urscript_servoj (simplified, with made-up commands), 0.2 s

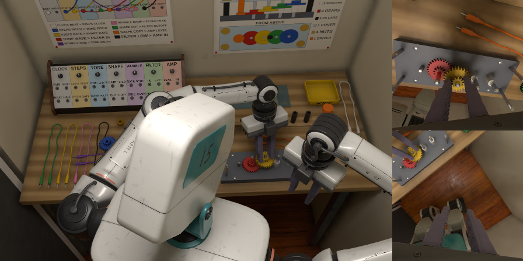R joints 136 58 -96 127 -50 101 -83, 281 -220 268, 0 0 -100, -43 -90 0, 36. L joints 99 -10 -110 49 126 -79 92, 479 -110 74, -20 -16 -97, 62 -78 0, 26. Torso joints 362. Base. Camera -210 -135 1178, 54 20 -82, 30 -95 -3
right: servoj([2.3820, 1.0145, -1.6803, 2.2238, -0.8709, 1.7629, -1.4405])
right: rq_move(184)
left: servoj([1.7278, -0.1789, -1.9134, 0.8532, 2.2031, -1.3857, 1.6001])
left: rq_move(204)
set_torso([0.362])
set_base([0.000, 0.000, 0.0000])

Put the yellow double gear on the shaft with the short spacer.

left: servoj([1.7041, -0.1794, -1.9200, 0.8543, 2.1879, -1.3659, 1.5989])
left: rq_move(255)
set_base([0.000, 0.000, 0.0001])
